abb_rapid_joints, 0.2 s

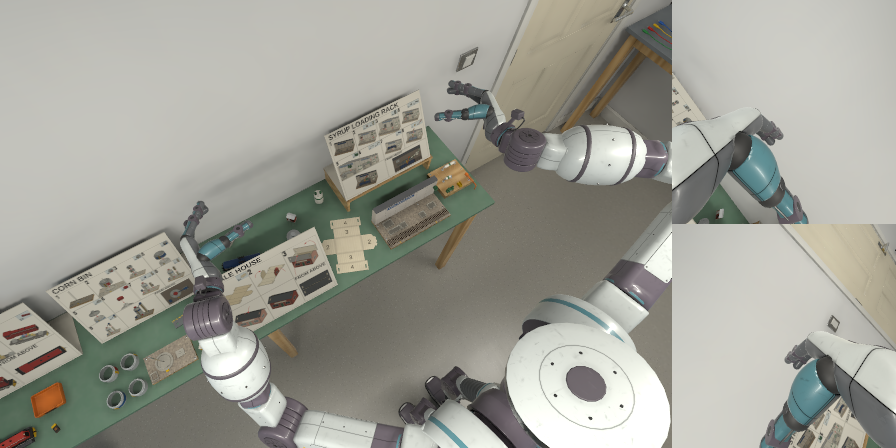R joints 8 113 19 127 -138 52 -5, 668 -390 1527, 88 44 -15, 42 -89 -17, 119, tips 21 -14 152, 30 130 154, 6 130 155. L joints 67 36 -4 100 64 -70 87, 791 282 1524, 38 -92 -10, -91 -39 15, 119, tips 21 14 152, 30 -130 154, 6 -130 154. Torso joints 550. Base. Camera 257 333 2392, 35 -26 -90, -65 -76 -4
T_ROB_R: MoveAbsJ [8.3,113.4,18.5,126.6,-137.6,51.8,-4.7], vmax, fine, tool0;
T_ROB_R: g_MoveTo 119.0;
T_ROB_R: Set_thumb [21.3,-13.6,151.9];
T_ROB_R: Set_index [29.9,129.6,153.6];
T_ROB_R: Set_middle [5.8,130.3,154.5];
T_ROB_L: MoveAbsJ [66.6,35.9,-4.1,99.9,63.7,-70.3,86.9], vmax, fine, tool0;
T_ROB_L: g_MoveTo 119.0;
T_ROB_L: Set_thumb [21.4,13.5,151.9];
T_ROB_L: Set_index [29.9,-129.6,153.6];
T_ROB_L: Set_middle [5.8,-130.1,154.5];
Set_torso [550.3];
Set_base [0.0,0.0,0.0];

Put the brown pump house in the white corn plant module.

T_ROB_R: MoveAbsJ [11.6,110.3,14.8,126.5,-130.7,46.2,1.9], vmax, fine, tool0;
T_ROB_R: Set_thumb [21.2,-13.5,151.9];
T_ROB_R: Set_middle [5.7,130.2,154.5];
T_ROB_L: MoveAbsJ [67.0,35.9,-4.1,100.0,63.7,-70.5,87.0], vmax, fine, tool0;
T_ROB_L: Set_thumb [21.3,13.5,151.9];
Set_torso [548.7];
